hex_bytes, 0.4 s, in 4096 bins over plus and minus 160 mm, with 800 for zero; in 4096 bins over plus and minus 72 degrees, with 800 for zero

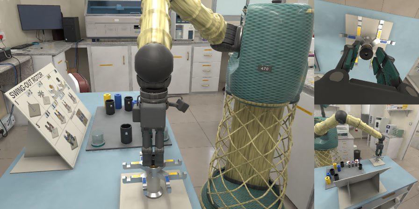R -7 335 508, -1 100 0, -2 0 -100, 44. Camera 475, 0 37 93, 100 -1 0

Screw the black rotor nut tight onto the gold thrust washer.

7FF8007FD800800800FB9
